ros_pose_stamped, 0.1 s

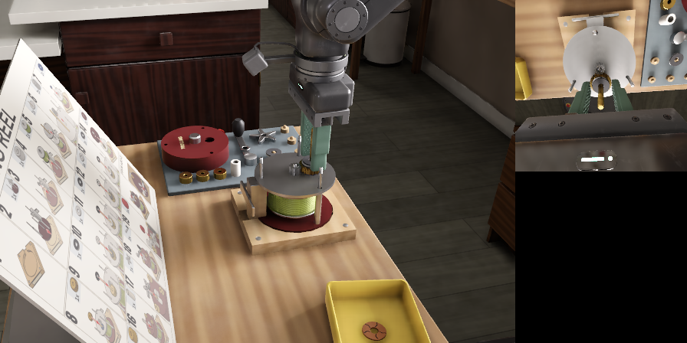R 547 110 107, 0 0 -100, 45 -89 0, 33. Camera 480 811 515, 17 -83 -53, -98 -21 1
pose: {position: {x: 0.5469, y: 0.1099, z: 0.1068}, orientation: {x: 0.973, y: 0.231, z: 0.002, w: 0.000}}
gripper: {position: 0.0331}

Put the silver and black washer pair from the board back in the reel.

pose: {position: {x: 0.5465, y: 0.1103, z: 0.1241}, orientation: {x: 0.973, y: 0.231, z: 0.002, w: 0.000}}
gripper: {position: 0.0421}
